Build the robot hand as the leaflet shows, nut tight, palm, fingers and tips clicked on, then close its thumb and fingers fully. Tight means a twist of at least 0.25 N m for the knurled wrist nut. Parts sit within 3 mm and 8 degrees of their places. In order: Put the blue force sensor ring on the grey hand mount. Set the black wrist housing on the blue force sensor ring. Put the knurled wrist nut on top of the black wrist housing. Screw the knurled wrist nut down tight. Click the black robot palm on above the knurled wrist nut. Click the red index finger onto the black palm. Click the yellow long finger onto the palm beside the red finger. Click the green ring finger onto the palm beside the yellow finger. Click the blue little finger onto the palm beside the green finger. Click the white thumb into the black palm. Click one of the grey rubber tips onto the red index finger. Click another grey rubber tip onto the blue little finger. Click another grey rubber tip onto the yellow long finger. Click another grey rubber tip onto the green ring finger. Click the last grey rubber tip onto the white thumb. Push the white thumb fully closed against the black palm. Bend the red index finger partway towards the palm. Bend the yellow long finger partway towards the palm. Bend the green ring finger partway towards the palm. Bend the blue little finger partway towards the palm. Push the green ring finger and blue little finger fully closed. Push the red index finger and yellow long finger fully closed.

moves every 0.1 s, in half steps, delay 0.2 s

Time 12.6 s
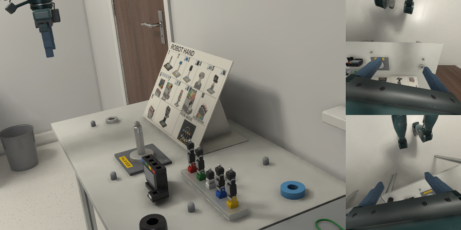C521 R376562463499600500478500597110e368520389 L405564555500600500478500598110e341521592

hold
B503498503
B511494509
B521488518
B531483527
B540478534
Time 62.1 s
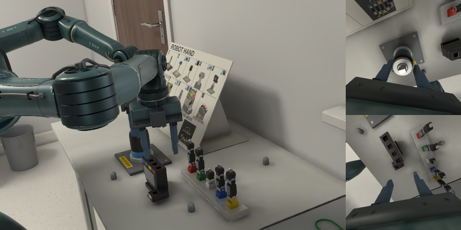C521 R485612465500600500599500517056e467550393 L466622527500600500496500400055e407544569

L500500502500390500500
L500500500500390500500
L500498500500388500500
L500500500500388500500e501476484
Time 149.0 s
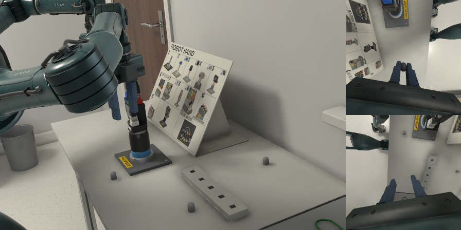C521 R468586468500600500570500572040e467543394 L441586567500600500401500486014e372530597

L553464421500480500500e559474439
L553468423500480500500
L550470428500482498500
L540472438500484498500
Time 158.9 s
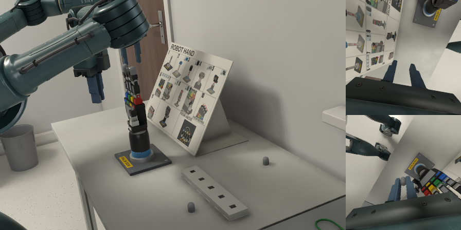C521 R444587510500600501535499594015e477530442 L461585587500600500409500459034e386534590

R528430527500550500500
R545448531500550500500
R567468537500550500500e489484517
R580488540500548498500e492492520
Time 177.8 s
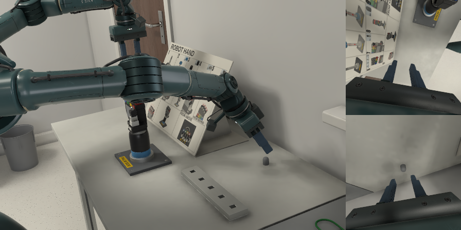C521 R554633504549587508484500599040e482560445 L461586587500600500409500459034e386534590

R503544505
R504552507
R503544505
R502526502
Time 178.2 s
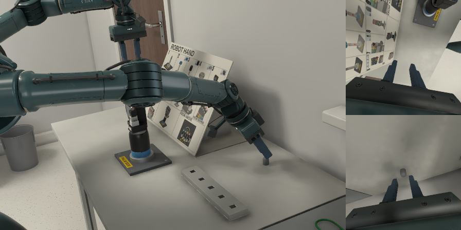C521 R554639505549587508484500599031e482563447 L461586587500600500409500459034e386534590

R502508500
hold
R498500500500498500479
R500500500
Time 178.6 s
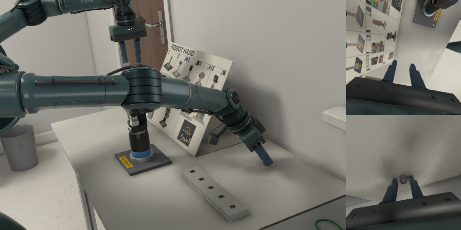C521 R555643505549587508484500599031e481567450 L461586587500600500409500459034e386534590

hold
hold
hold
hold
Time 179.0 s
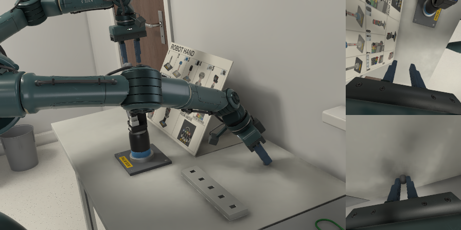C521 R555643505549587508483500599015e481567449 L461586587500600500409500459034e386534590

hold
R500500500500500500495
hold
R500498500
R500490500
R500464500
R500444500
R500456500
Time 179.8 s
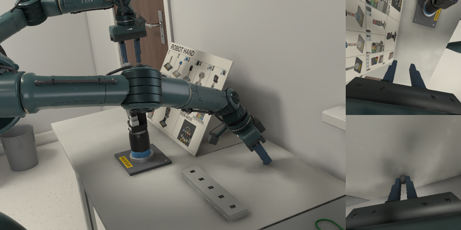C521 R555642505549587508483500599014e481566449 L461586587500600500409500459034e386534590

R500486500
hold
hold
R475488497
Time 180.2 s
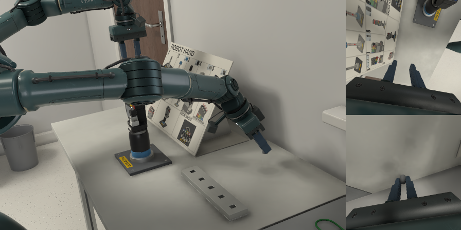C521 R555634505549587508483500598014e482562447 L461586587500600500409500459034e386534590

R449474492500498500500
R426460489500494500500
R412454488500492502500e496446433
R407450485500492502500
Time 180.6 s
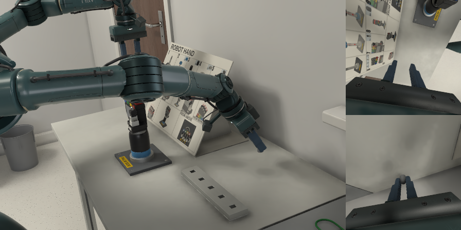C521 R549632504549587509482500598014e482558442 L461586587500600500409500459034e386534590

R405450485500494502500
R405450487500494502500
R405450487500492502500
R405450485500492500500
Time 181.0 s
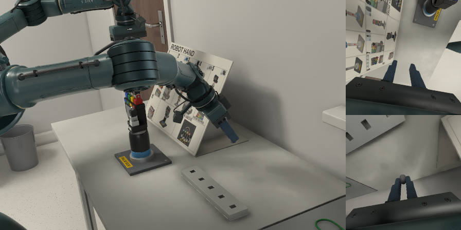C521 R530621502549587512477500597014e481548428 L461586587500600500409500459034e386534590

R405450485498494500500
R405450487498494502500
R405450487498492502500e487472476
R404450490500492500500e488470482
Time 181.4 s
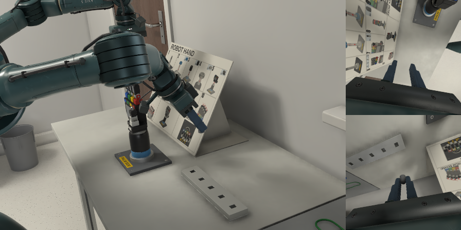C521 R509610498548586515471500596014e478543418 L461586587500600500409500459034e386534590

R405450494500492500500e489470494
R406452508500492502500
R408454521498492502500
R415460544498492500500
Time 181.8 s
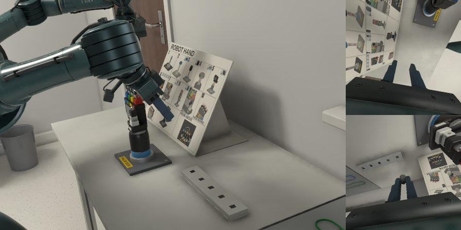C521 R491601496547586517466500594014e475537414 L461585587500600500409500459034e386534590

R427468562500492500500
R446478563500494502500
R463484549500496502500e494472560
R481492526
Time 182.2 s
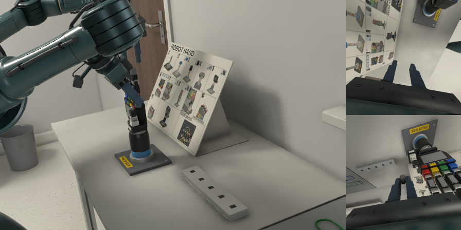C521 R471591505546586520460500592014e476529427 L461586587500600500409500458034e386534590

hold
R500500500
hold
hold
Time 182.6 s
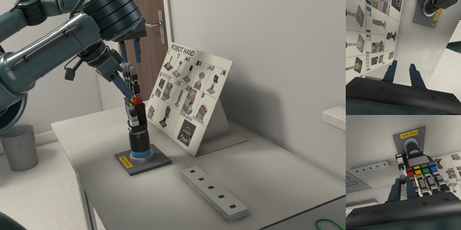C521 R466588512545587521459500591014e475525435 L461586587500600500409500459034e386534590

R504510499
R508518500
R508522500
R504520499
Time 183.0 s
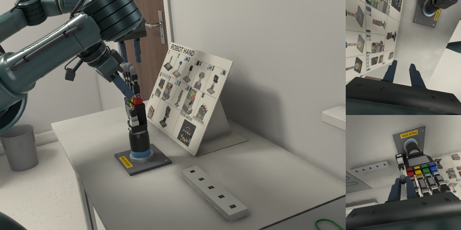C521 R466589511545587521459500591014e475525435 L461586587500600500409500459034e386534590

R500520500
R500520500
R500522500
R500526498498500500500
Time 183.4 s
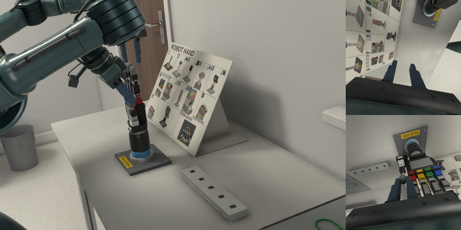C521 R467593511545587521459500591015e476528435 L461586587500600500409500459034e386534590

R500530498
R502534498
hold
R499524496
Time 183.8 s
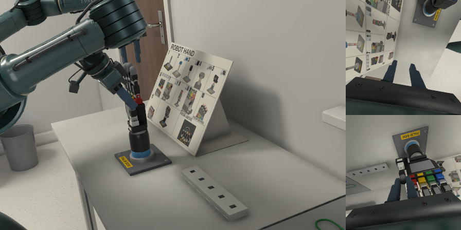C521 R467597512546586522458499591016e477529437 L461585587500600500409500459034e386534590

R499522496497500503504
hold
hold
hold
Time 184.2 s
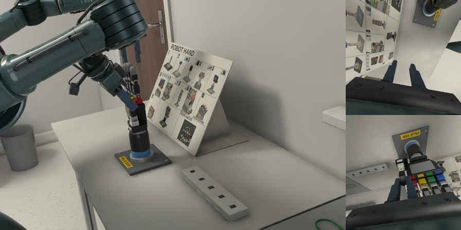C521 R467597512547585522458499591016e477530437 L461585587500600500409500459034e386534591

R501510496
R501500496
R500498498
hold
hold
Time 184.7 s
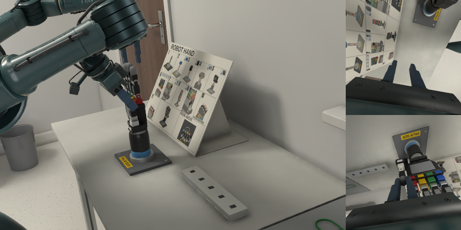C521 R467597512546586522458499591016e477530437 L461586587500600500409500458034e386534591

hold
R502500498498500500518
R502502498
R500502498
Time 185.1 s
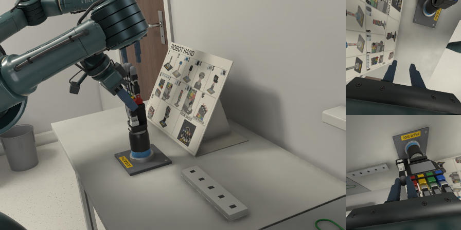C521 R467597512545587521458500591016e477530437 L461586587500600500409500459034e386534590

hold
hold
hold
hold
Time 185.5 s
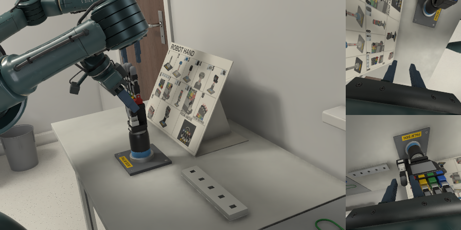C521 R467598512545587520458500591034e477530437 L461586587500600500409500459034e386534590

hold
R491496508
R483494516
R482494520
R486496519
R486500521
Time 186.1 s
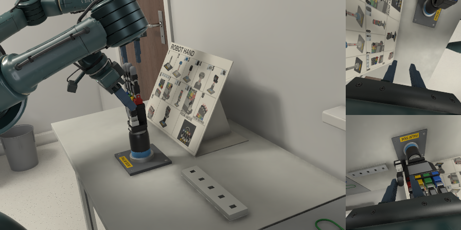C521 R465597514545587520458500591034e477529439 L461586587500600500409500458034e386534590

R487504523
R488508521e497496525
R489512517e497498523
R493514514e498502521
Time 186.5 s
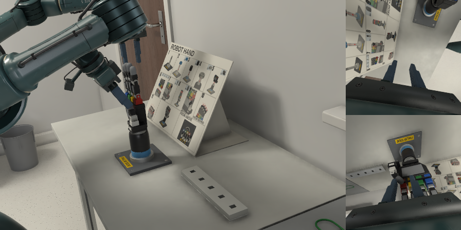C521 R462597518545587520458500591034e476529446 L461586587500600500409500459034e386534590

R494514511
R497510507
hold
hold
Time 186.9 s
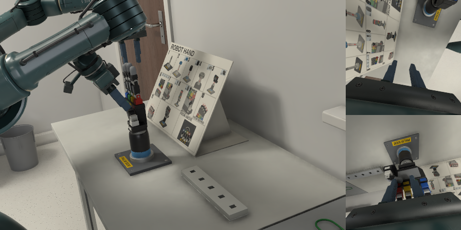C521 R461600521545587520458501591034e476529451 L461585587500600500409500459034e386534590

R481488490502500502466
R466470483
R480442484500500500500
R506420491
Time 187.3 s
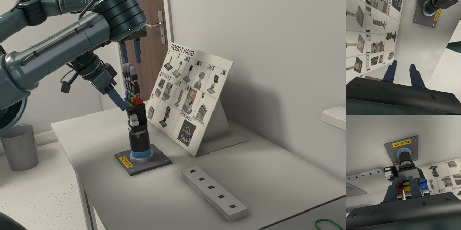C521 R458598520545587521458499591023e475528450 L461586587500600500409500459034e386534590

R525408495
R534406497
R537410500
R537418502500500498500e486476472
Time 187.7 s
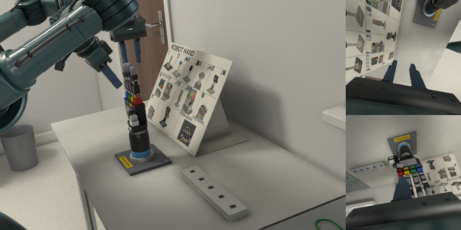C521 R459583518545587521458500591000e473522444 L461586587500600500409500459034e386534591

R538456504
R535496509
R522510508
hold
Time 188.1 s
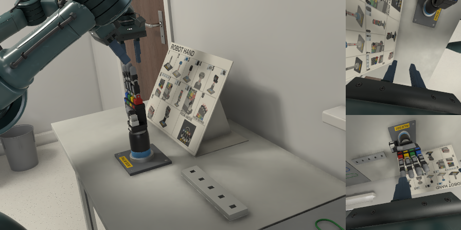C521 R466567518545587521458500591000e471518438 L461586587500600500409500458034e386534590

R500500500
hold
hold
R502510502
R503516503500502500500
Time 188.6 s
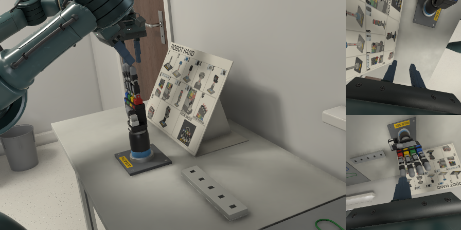C521 R469568519545587521458500591000e472519438 L461586587500600500409500459034e386534590

R498514502
R491510498
R478512492
R468518486
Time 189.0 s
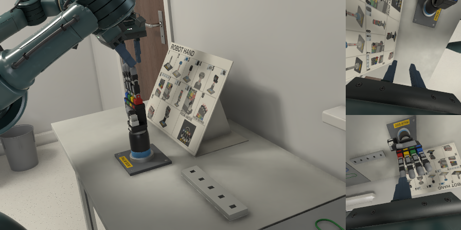C521 R469570519546587521459500591000e472520438 L461585587500600500409500459034e386534590

R462526484
R457530482
R460536484
R468538486e500500510
